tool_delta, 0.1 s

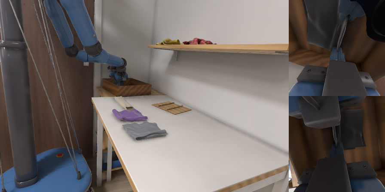R -170 290 1369, -3 90 44, 83 -22 51, 4. L -223 293 1460, 12 97 22, -83 22 -51, 4. Base. Camera 336, 2 25 97, 100 -8 0

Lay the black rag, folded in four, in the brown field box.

R500495501501500500497 L500505501500500500496 B500500500
